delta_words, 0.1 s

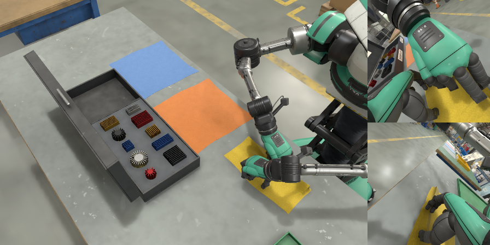R 290 985 654, 0 100 -1, 61 -1 -79, 49, tips 15 14 125, 24 79 126, 6 79 125, -10 41 66, -21 39 59. L 212 988 595, 0 100 -1, 61 0 -79, 50, tips 15 -14 125, 24 -79 125, 7 -79 125, -10 -40 66, -22 -39 60. Base. Camera 1003, -2 76 65, 100 2 0

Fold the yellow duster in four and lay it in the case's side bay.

R left 1 down 3 tipaway 0 open 1t500500500i500500500m500501500r500499500l500501500 L down 4 tipaway 0 close 1t500500500i500500500m500500500r500500500l501500500
